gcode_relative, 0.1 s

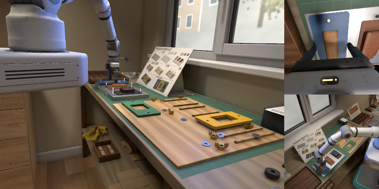R 580 418 38, 0 0 -100, -26 -97 0, 107. Base. Camera -95 -633 270, 64 73 -24, 76 -65 5

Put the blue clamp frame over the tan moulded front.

G91 G1 X0.0 Y0.0 Z0.0 A0.0 B0.0 C0.0 S110.0
